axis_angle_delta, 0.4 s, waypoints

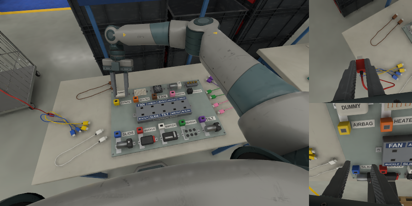R 532 84 135, -51 13 -85, -25 -97 0, 46. L 594 494 374, 31 -13 -94, -37 -93 1, 19. Base. Head -11 57. Camera 125 -10 644, 53 -10 -84, -19 -98 0

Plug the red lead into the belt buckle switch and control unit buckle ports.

right position: 0.0 0.0 0.0
left position: 0.0 0.1 -0.1; rotation: 0.93 -0.28 0.24 0.1; gripper: 0.0
base: 0.0 0.0 0.0
